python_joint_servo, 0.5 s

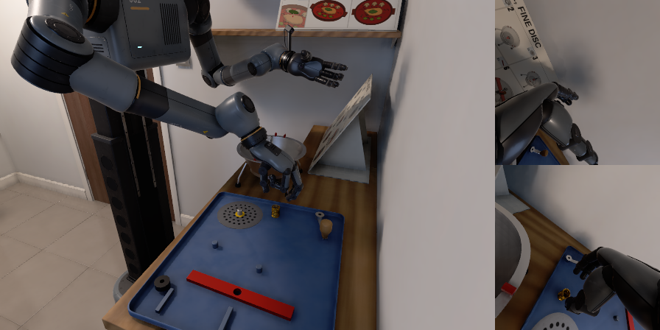R joints 58 50 -94 105 20 -55 92, 552 -72 81, -1 0 -100, 99 12 -1, 47, tips 16 15 123, 26 78 124, 6 78 125, -13 40 66. L joints -13 32 -14 131 9 -25 135, 552 180 354, 58 -79 17, -77 -48 42, 96, tips 17 13 122, 29 -106 123, 6 -107 125, -18 -107 121. Torso joints 821. Base. Camera 810 -637 467, -47 76 -45, 85 52 -1
right.servo_j([1.006, 0.864, -1.632, 1.833, 0.341, -0.954, 1.610])
right.gripper.move(0.047)
right.move_thumb(0.016, 0.015, 0.123)
right.move_index(0.026, 0.078, 0.124)
right.move_middle(0.006, 0.078, 0.125)
right.move_ring(-0.013, 0.040, 0.066)
left.servo_j([-0.220, 0.556, -0.251, 2.289, 0.161, -0.436, 2.348])
left.gripper.move(0.096)
left.move_thumb(0.017, 0.013, 0.122)
left.move_index(0.029, -0.106, 0.123)
left.move_middle(0.006, -0.107, 0.125)
left.move_ring(-0.018, -0.107, 0.121)
torso.move(0.821)
base.move(0.000, 0.000, 0.000)

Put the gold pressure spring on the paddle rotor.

right.servo_j([0.974, 0.843, -1.638, 1.792, 0.305, -0.927, 1.616])
right.gripper.move(0.043)
right.move_thumb(0.016, 0.018, 0.123)
right.move_index(0.026, 0.076, 0.124)
right.move_middle(0.006, 0.075, 0.125)
